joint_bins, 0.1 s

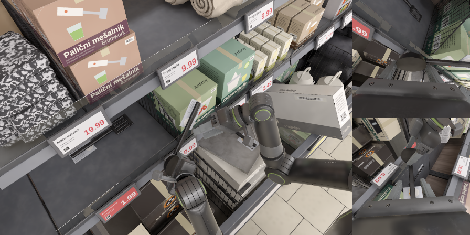R joints 46 -6 113 30 -107 63, 582 -3 1315, 50 63 -59, 20 58 79, 50. L joints 32 -5 120 7 -104 -139, 588 118 1225, 68 -26 -69, 25 -80 54, 78. Torso joints 915. Camera 271 322 2039, 47 -34 -81, -65 -76 -6

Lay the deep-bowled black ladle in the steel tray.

128 127 123 127 132 126 116 128 128 128 128 128 128 158 128
